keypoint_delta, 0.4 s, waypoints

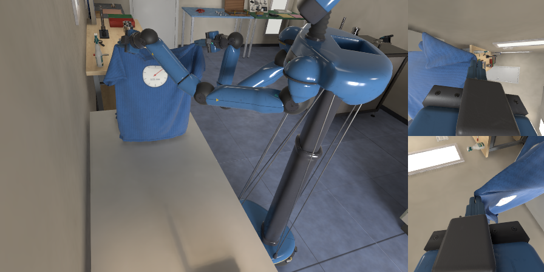R 10 423 1359, -78 30 56, 23 96 -18, 2. L -347 427 1231, -69 38 62, -1 -86 52, 3. Base. Camera 1061, 6 60 80, 99 -10 0

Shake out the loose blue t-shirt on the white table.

R509545467502521493502511493 L506548463506512499506504503 B500500500
